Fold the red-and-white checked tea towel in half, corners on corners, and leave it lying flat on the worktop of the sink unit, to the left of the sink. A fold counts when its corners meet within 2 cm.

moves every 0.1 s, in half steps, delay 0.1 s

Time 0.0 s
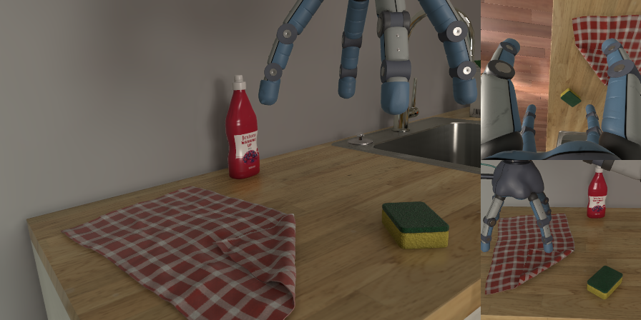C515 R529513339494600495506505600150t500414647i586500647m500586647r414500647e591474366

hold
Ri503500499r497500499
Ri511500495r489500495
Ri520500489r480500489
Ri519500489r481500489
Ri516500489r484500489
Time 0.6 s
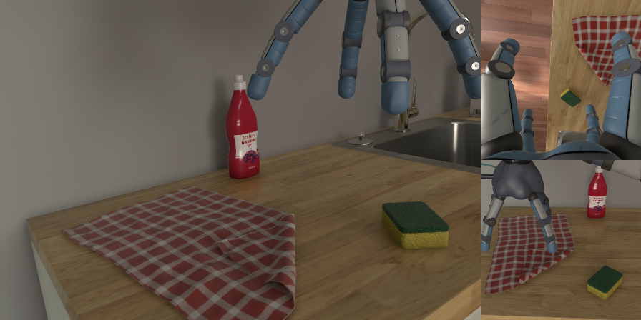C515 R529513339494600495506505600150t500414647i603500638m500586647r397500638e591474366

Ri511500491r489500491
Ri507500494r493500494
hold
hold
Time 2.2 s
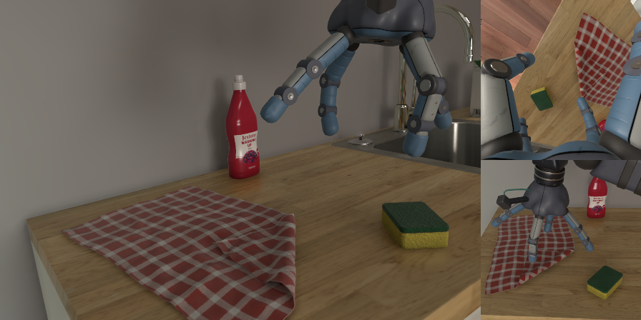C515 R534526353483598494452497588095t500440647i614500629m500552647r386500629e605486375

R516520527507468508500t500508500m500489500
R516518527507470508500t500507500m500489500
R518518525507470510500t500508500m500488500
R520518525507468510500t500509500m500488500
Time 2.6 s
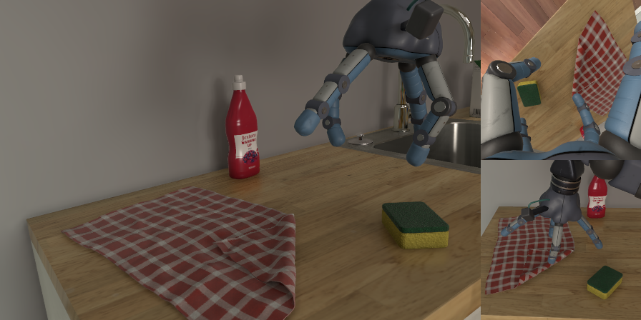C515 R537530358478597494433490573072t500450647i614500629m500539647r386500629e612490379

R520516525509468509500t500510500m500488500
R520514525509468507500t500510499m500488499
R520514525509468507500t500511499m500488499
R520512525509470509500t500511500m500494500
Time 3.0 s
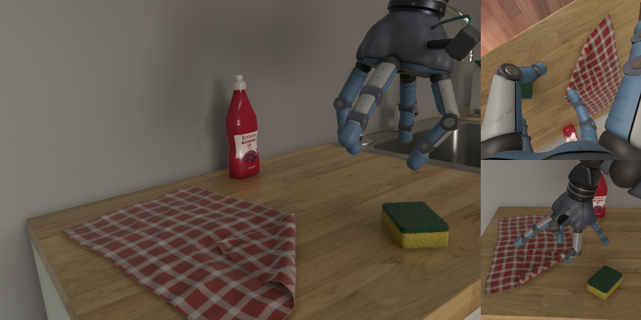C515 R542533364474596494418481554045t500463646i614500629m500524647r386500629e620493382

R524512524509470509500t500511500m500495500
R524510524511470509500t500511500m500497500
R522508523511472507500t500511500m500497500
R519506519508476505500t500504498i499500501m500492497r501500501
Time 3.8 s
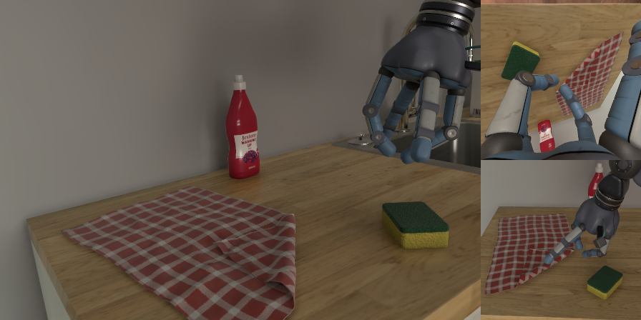C515 R549536372466594494408468521012t500484644i614500630m500511643r386500630e633497386

Rt500498502i500500499m500507503r500500499
Ri503500497r497500497
Rt500493504i502500498r498500498
Ri502500498r498500498 B503497500
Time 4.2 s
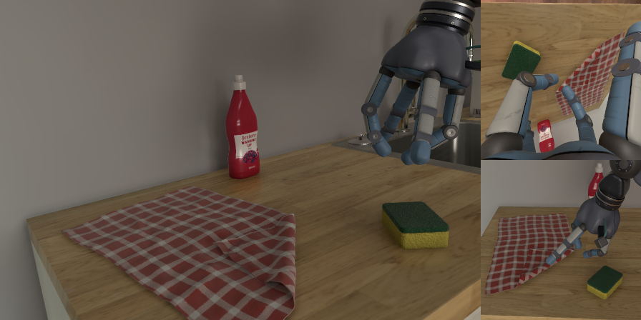C515 R549536372467594494407468521019t500482646i609500634m500517646r391500634e633497386

Ri502500498m500502501r498500498 B510491500
R498500500i503500497r497500497 B519482500
B528473500
B535466501
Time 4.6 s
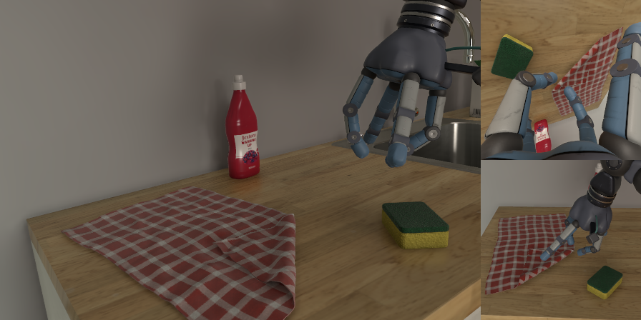C515 R539536373466594494408468521021t500481646i607500635m500518646r393500635e623497388

B540461501
Ri505500496r495500496 B544458501
B545457500
Ri505500496r495500496 B543458500
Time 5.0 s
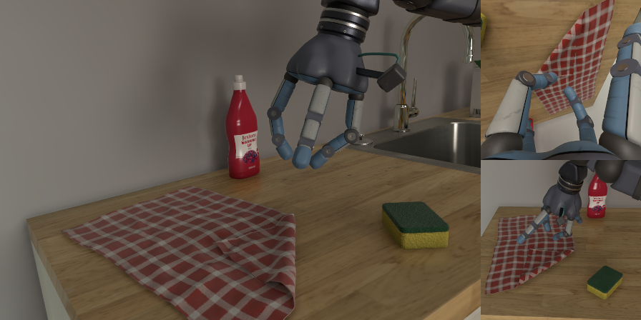C515 R510536378466594494408468521021t500481646i610500633m500518646r390500633e597497392

R502500500500498500500i504500496r496500496 B540461500
Ri504500497r496500497 B534467501
B527474501
B519482500
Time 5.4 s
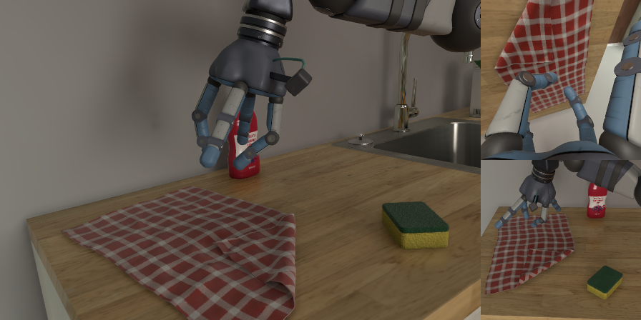C515 R492536380466594494407468520021t500481646i613500631m500518646r387500631e576497395

B510491500
hold
hold
hold
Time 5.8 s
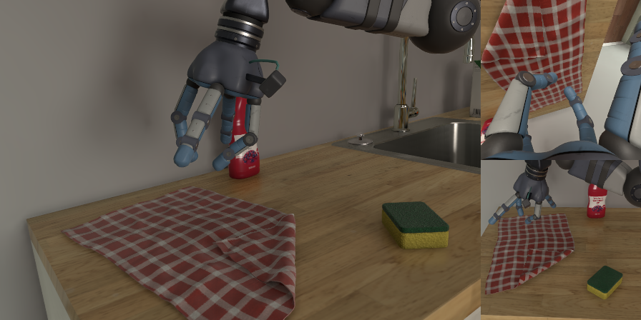C515 R489536381467594494407468520021t500481646i615500629m500518646r385500629e573497396

hold
hold
R500506500
R500518500e500518500
R500534500e500536500
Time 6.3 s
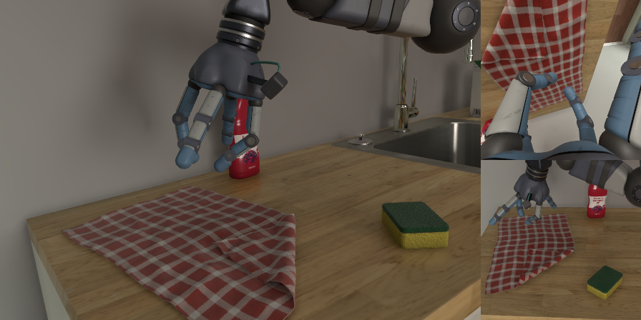C515 R489539381467594494407468520021t500481646i615500629m500518646r385500629e573498396

R500546500e500544500
R500550500e502542500
R500546500e502542500
R500542500e500542500
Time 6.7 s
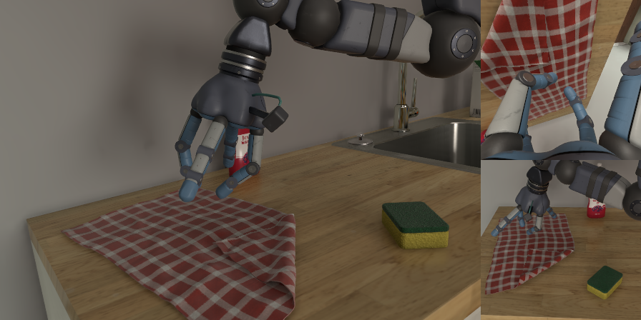C515 R489549381466594494407468520021t500481646i615500629m500518646r385500629e573507396

R500534500e498542500
R500520500e496532500
hold
hold
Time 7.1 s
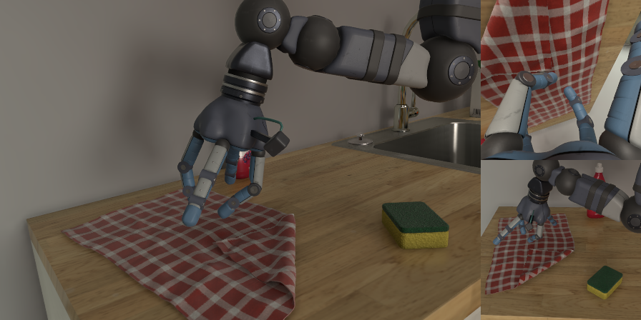C515 R489553381466594494407468520021t500481646i615500629m500518646r385500629e573514396

hold
hold
hold
R500504500502500494500
R500508500501500488500
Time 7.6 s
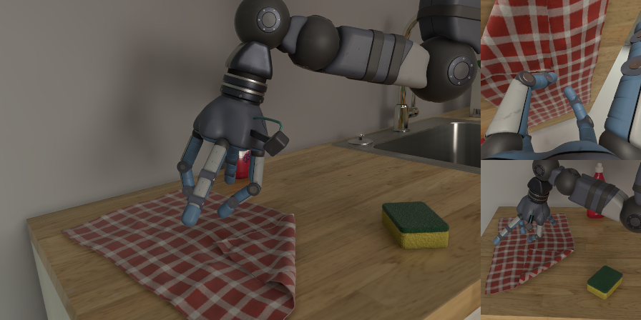C515 R489554381468595494407470520021t500481646i615500629m500518646r385500629e572514396

R496510500503500484500
R498516500505500480500
R496518500504500476500
R498520500504500474500
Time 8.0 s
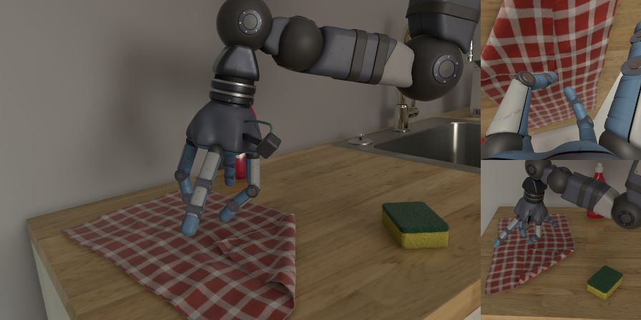C515 R489556381480598497404481519021t500481646i615500629m500518646r385500629e564512394

R496518500505500478500
R498514500503500482500
R498510500503500484500
R498506500501500488500
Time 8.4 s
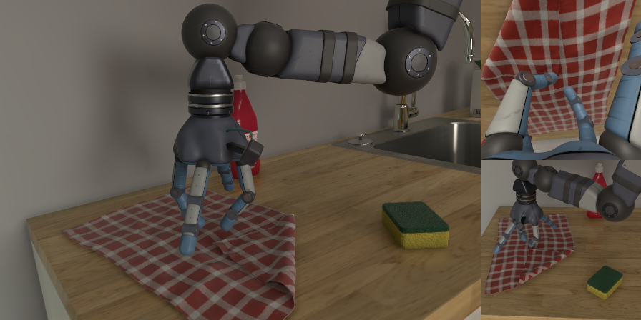C515 R489560381496600499402496519021t500481646i615500629m500518646r385500629e555509393

hold
R502502500
hold
R500500500
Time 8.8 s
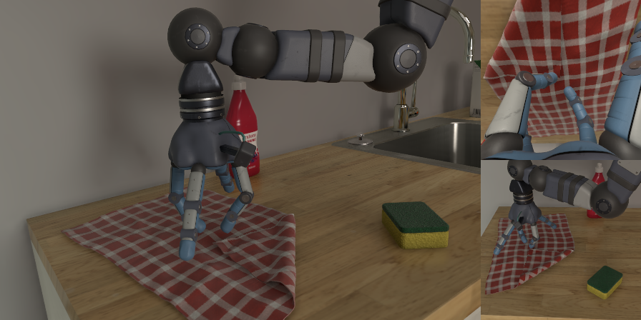C515 R489561381500600500402500519021t500481646i615500629m500518646r385500629e554509393

R500502500t500498500m500502500
R500514504502500500500
R503526508m500502500
R504526506
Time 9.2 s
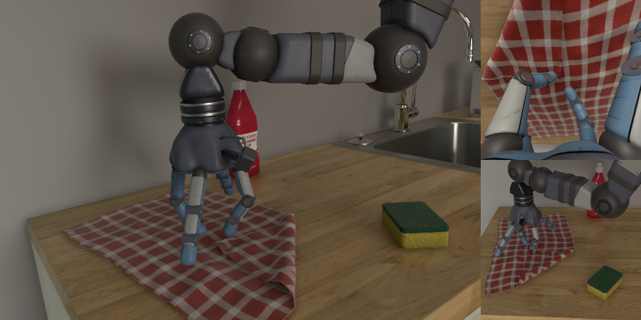C515 R489564382500600501402500519024t500479646i615500629m500520646r385500629e554509393

R502522502
R500514500
hold
hold
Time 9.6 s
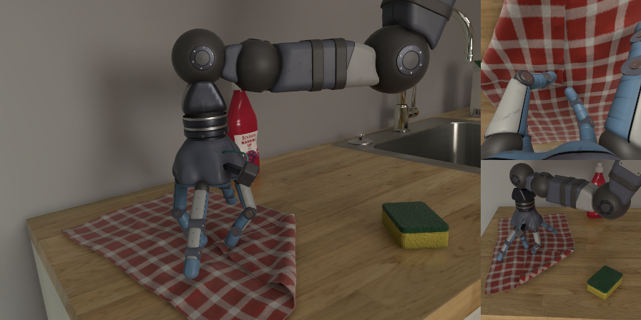C515 R489567382500600500402500519025t500479646i615500629m500521646r385500629e555509393

hold
hold
hold
R500502500
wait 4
R500502500
hold
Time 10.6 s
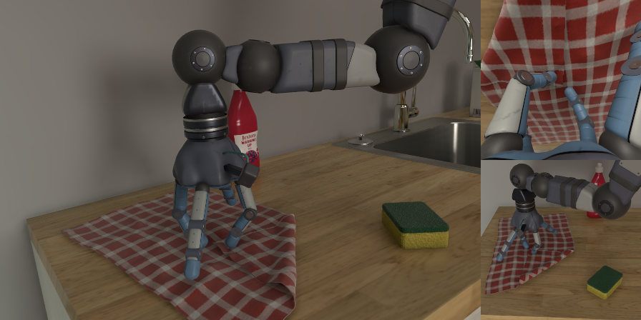C515 R489567382500600500402500519025t500479646i615500629m500521646r385500629e555509393

hold
hold
R500502500
hold
hold
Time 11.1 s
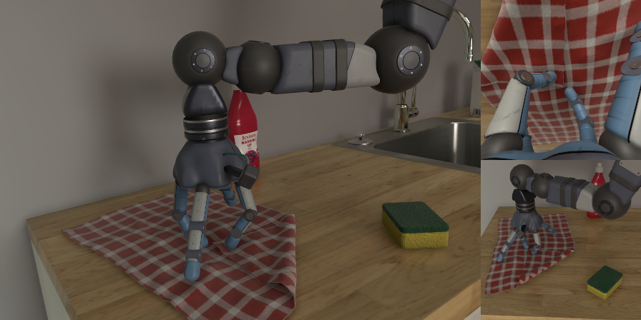C515 R489568382500600500402500519025t500479646i615500629m500521646r385500629e555509393

hold
R504500500t500503500m500497500
R508500499t500505500m500495500
R510500497
R510500497t500504500m500495500
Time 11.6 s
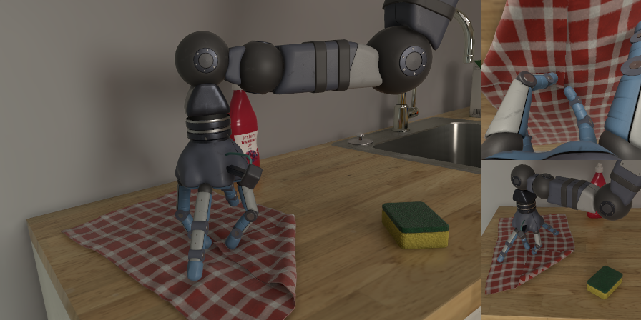C515 R491567382500600500402500519017t500484646i615500629m500517647r385500629e556510393

R510500497t500504500m500495500
R508500499t500504500m500495500
R504500500t500504500m500495500
Rt500504500m500495500
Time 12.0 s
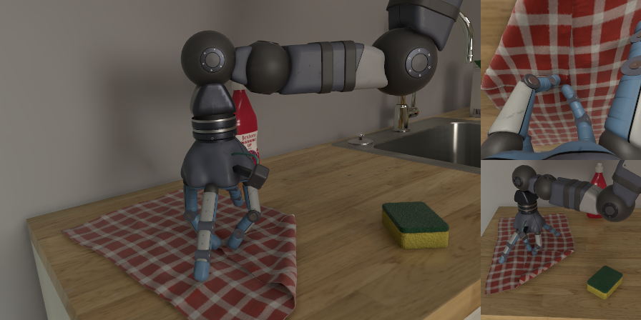C515 R492567382500600500402500519007t500489646i615500629m500512647r385500629e558510393

Rt500504500m500494500
Rt500504500m500494499
Rt500504500m500494499
Rt500505500m500493501
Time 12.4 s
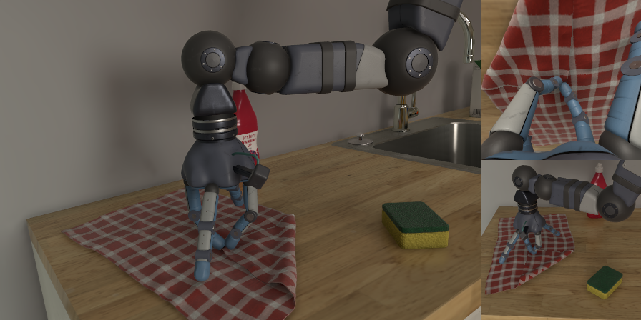C515 R492567382500600500402500519000t500493647i615500629m500506647r385500629e558510393

Rt500505500m500493502
Rt500506500
R502504500t500507496i499500501m500491497r501500501
R502506500t500512493i495500504m500485493r505500504
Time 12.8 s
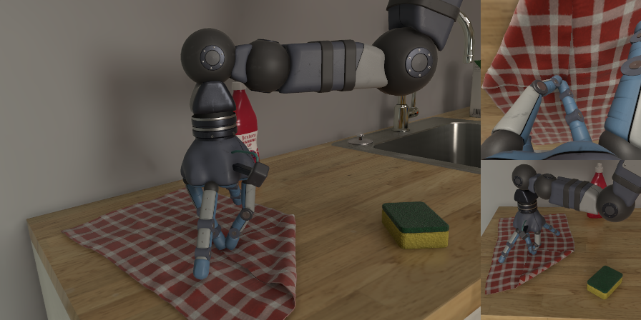C515 R492567382500600500402500519000t500492650i614500630m500503651r386500630e558510393

R502504500t500515491i494500505m500480490r506500505
R500494500498500500500i494500505r506500505
R496484500i494500505r506500505
R492476501i494500505r506500505
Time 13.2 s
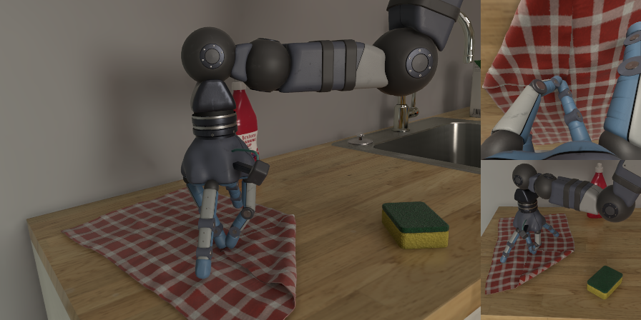C515 R492565382500600500402500519000t500492649i607500636m500502650r393500636e558510393

R494476502i493500505r507500505
R496486502i494500504r506500504
hold
Rt500504497i500500499m500499498r500500499
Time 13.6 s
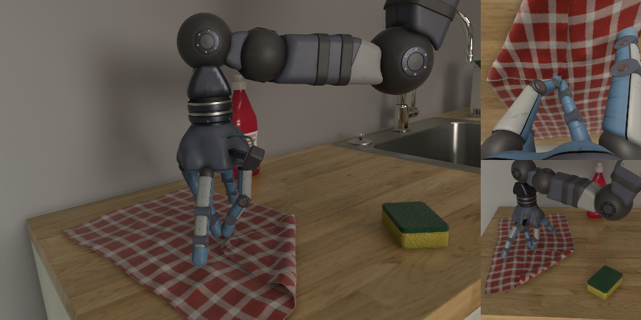C515 R491562382500600500402500519000t500492649i600500640m500503650r400500640e556510393

Ri504500497m500502496r496500497
Rt500504498i509500494r491500494
Ri510500493r490500493
Rt500502499i508500494r492500494
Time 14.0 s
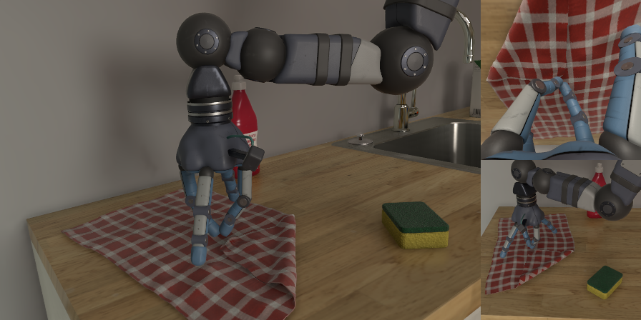C515 R491562382500600500402500519000t500495647i609500634m500508648r391500634e556510393

Rt500503498i504500496m500494497r496500496
Rt500503498m500493496
Rt500504498i501500499m500492496r499500499
Rt500503498i501500499r499500499
hold
Ri501500499r499500499
Ri501500499r499500499
Ri503500498r497500498
R500502500t500499499i504500497m500497497r496500497
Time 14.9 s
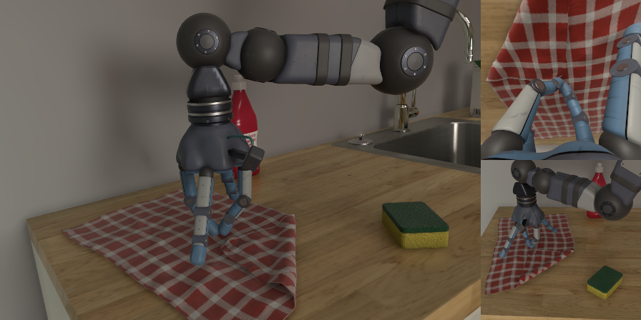C515 R491562382500600500402500519000t500495646i607500636m500507648r393500636e556510393

R502508500t500489500m500508499
R502510500t500482500i505500496m500517499r495500496
R502510500t500483500i504500496m500517500r496500496
R500510498t500490500
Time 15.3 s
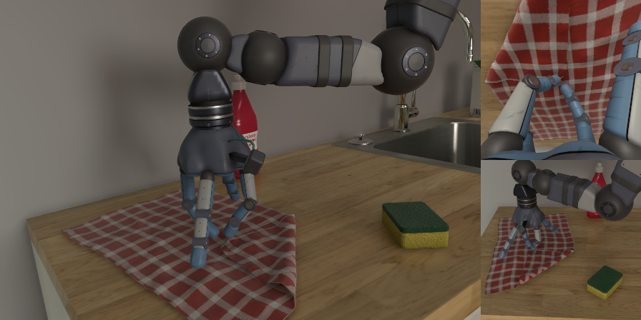C515 R491564382500600500402500519019t500482646i612500632m500517646r388500632e557510393

R502510500i504500497r496500497
R500510500
R500510500i503500497
R500510500t500501500m500499500r499500499
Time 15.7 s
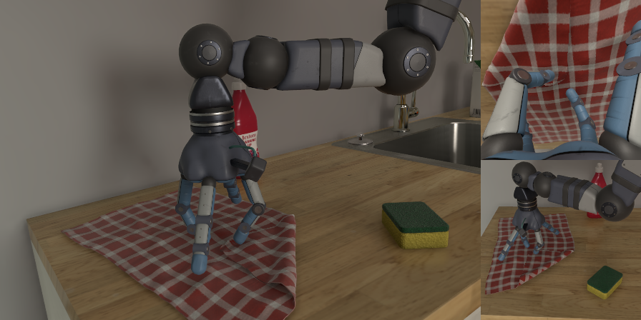C515 R491566382500600500402500519033t500475646i614500630m500525647r386500630e557510393

R500510500
R500508500
hold
hold
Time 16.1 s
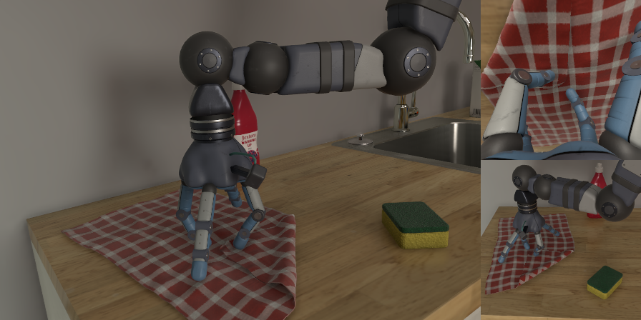C515 R491568382500600500402500519031t500477647i614500629m500524646r385500629e557510393

hold
R500502500t500500501
hold
R500504500
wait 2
Rt500503500m500497500
Rt500506500m500494500
Rt500509500m500491500
Rt500504500m500495500
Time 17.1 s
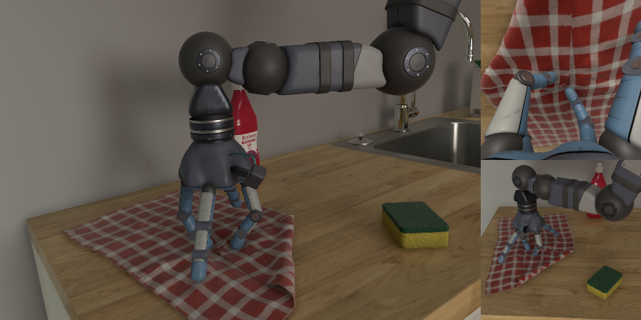C515 R491568382500600500402500519019t500483646i614500629m500519647r385500629e557510393

Rt500504500m500495500
Rt500501500m500499499
Rt500503499i498500502m500494498r502500502
Rt500506497i494500505m500490495r506500505
Rt500507497i494500505m500489495
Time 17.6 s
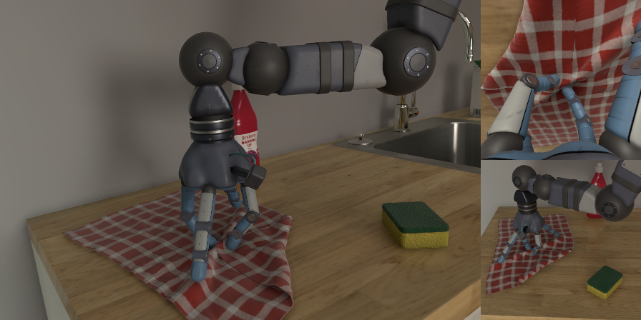C515 R491568382500600500402500519005t500489645i612500631m500511644r387500631e557510393

Ri494500505r506500505
R500502500i494500505m500494497r506500505
R500504500t500504498i493500505r506500505
Ri493500505r507500505
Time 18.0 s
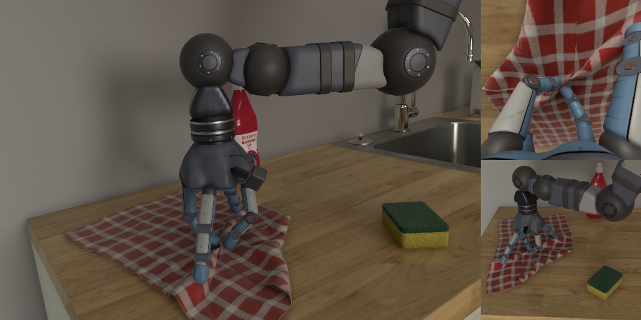C515 R491568382500600500402500519001t500491644i605500637m500509643r395500637e557510393

Ri494500504r504500503
Ri494500504
Rr501500501
hold
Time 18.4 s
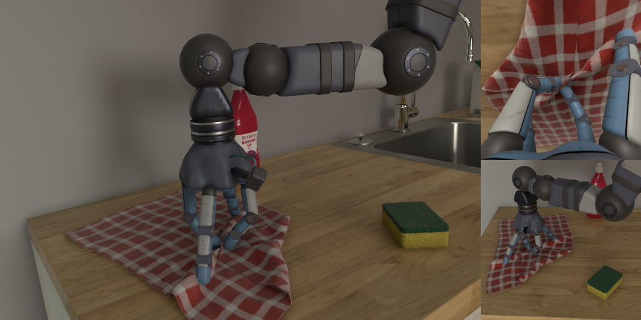C515 R491568382500600500402500519001t500491644i598500641m500509643r398500640e557510393

Ri499500500
Rt500503499i501500499m500495497
Rt500496501i507500495m500502500r495500496
Rt500487502i515500490m500512502r491500493
Rt500483503i516500488m500517503
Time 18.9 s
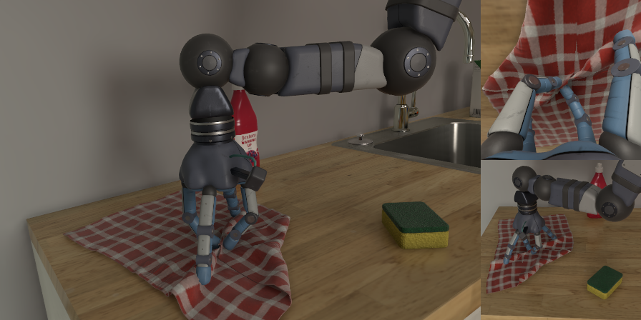C515 R491568382500600500402500519007t500489644i604500638m500512644r396500637e557510393

Rt500484503i510500492r490500492
Rt500486503m500510502
Rt500489503i504500496m500507502
Rm501506502
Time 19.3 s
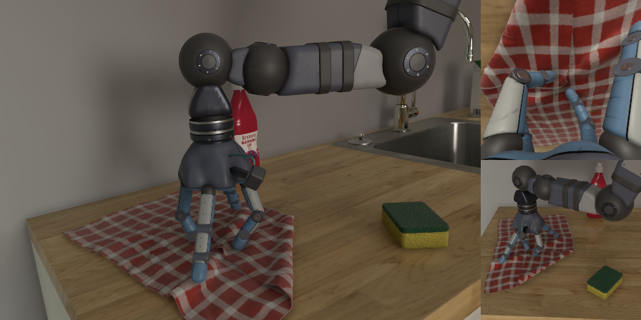C515 R491568382500600499402500519033t500475646i611500632m500524646r386500630e557510393

Rt500493502i503500497
Rt500501500m500497499
Rt500506498i500500499m500491497r503500503
R504504500t500508498i497500503m500488496r507500506
Rt500506498i495500504r507500506
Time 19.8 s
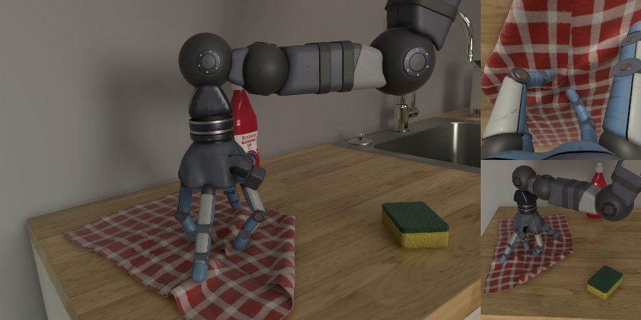C515 R491568382500600499402500519026t500478644i609500634m500520644r387500631e557510393

Rt500502500i495500504m500497499r507500506
R500502500m500501501r506500505
Rt500498502m500503502r503500502
Ri501500499m500504502r500500499
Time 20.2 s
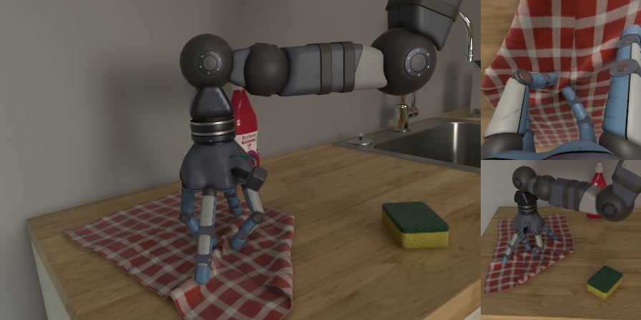C515 R491568382500600500402500519018t500481644i604500638m500515643r397500639e557510393

Rt500497502i503500498m500504502r496500497
R500504500i505500496r494500495
Ri506500495r493500494
Rt500497502i506500495m500502501r493500494
Ri507500495m500503502r492500493
Rt500493502i507500494m500507502
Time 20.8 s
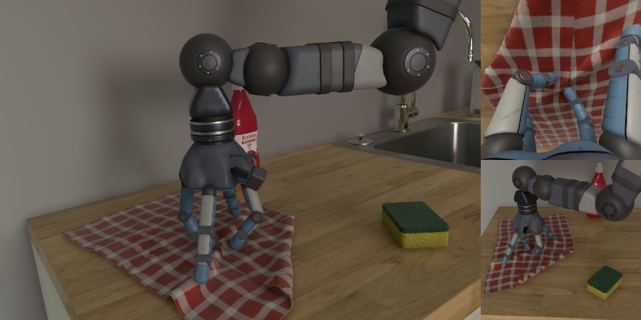C515 R491568382500600500402500519022t500481645i608500635m500518645r395500637e557510393

Rt500488502i506500494m500512502r495500496
Rt500487502i505500496m500514502
Rt500488502m500514501r496500497
Rt500489502m500513501
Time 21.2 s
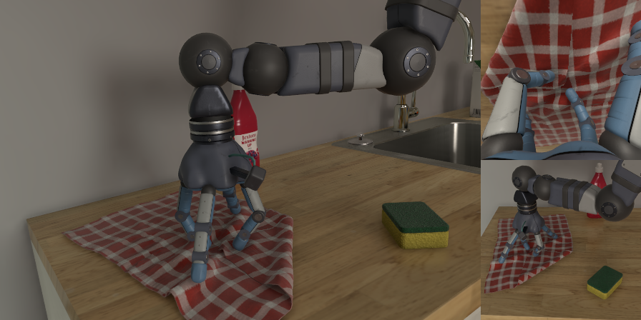C515 R491568382500600499402500519036t500473645i614500630m500525645r393500635e557510393

Rt500489502m500512501r496500497
Rt500490502m500510501r496500496
Rt500492502r496500496
Rt500501501i499500501m500497500r497500497
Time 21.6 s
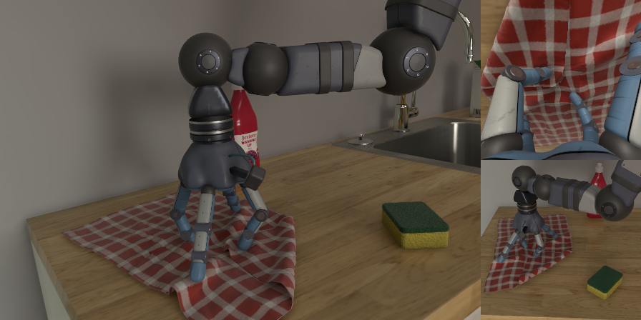C515 R491568382500600499402500519052t500467645i615500629m500535645r390500633e557510393

R504504502t500506499i496500503m500489498r499500499
Rt500508498i494500505m500486497r503500502
Ri494500505r505500504
Rt500494502i504500497m500506502r496500497
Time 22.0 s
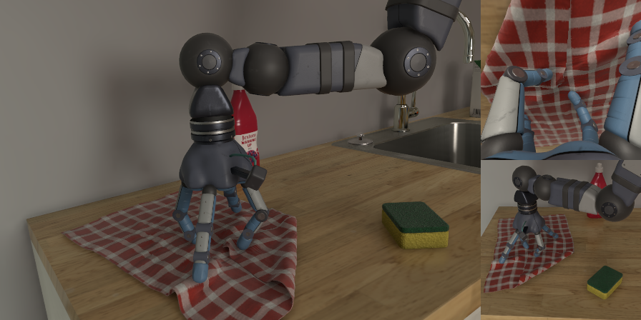C515 R491568382500600500402500519035t500474644i610500633m500525643r394500636e557510393

Rt500490504
R500502500t500489504m500509503r495500496
Rt500491503m500505502r496500496
Rt500491502m500504501r496500496
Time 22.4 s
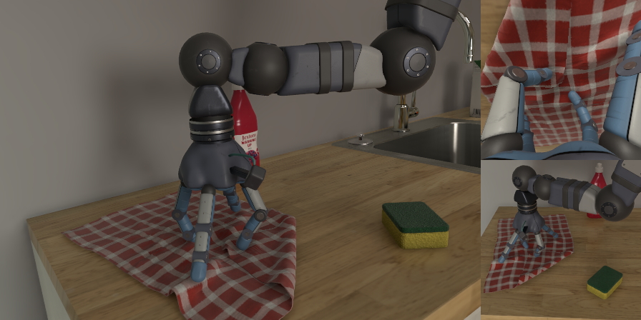C515 R491568382500600499402500519046t500469646i614500630m500531646r390500633e557510393

Rt500492502m500504501r496500496
hold
hold
hold
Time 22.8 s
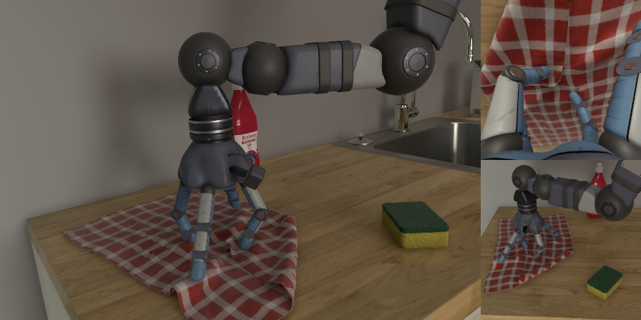C515 R491568382500600499402500519049t500467646i614500630m500532646r386500629e557510393

Rm500504501
R502498500m500504502
R504494500
R502492500502500500500t500496502m500501501
R502490500t500502500m500498499
R500490500t500505499
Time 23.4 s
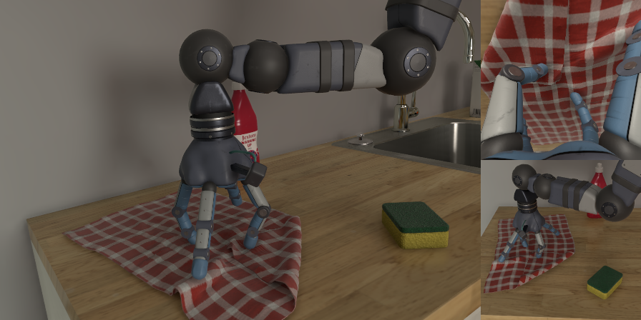C515 R492566382500600500402500519059t500461648i614500630m500536648r386500629e557510393

Rt500505498
hold
hold
R510502497t500501500m500499500
R520502495t500505500m500495500
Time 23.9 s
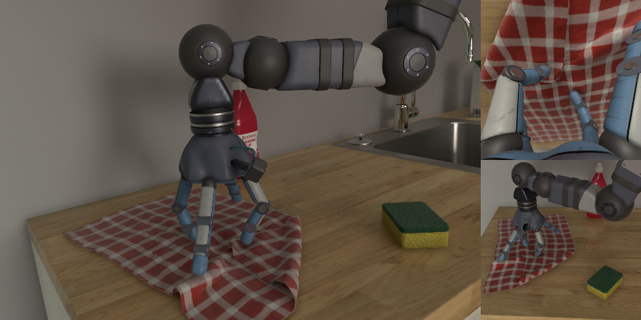C515 R492566382500600500402500519051t500466647i614500630m500534647r386500629e558510393

R526504494
R522504495t500503499i500500499m500495499r500500501
R514502495t500506498i498500501m500490497r503500503
Rt500501500i501500499m500498500r500500501
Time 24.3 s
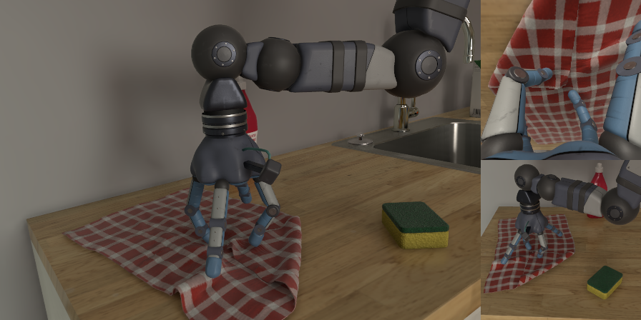C515 R497566380500600500402500519039t500472646i611500632m500527646r386500630e562511393

Rt500503500i502500498m500496499r502500501
Rt500498501i504500496m500504501r499500499
Rr498500498
R498504500i503500498r497500498
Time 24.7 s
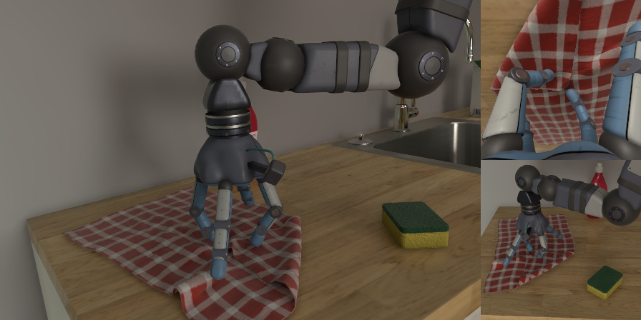C515 R497566380500600500402500519037t500473646i610500633m500526646r389500632e562511393

R496510500498500500500i502500498r496500496
R498508502i504500496r498500498
R500506500i504500497
hold
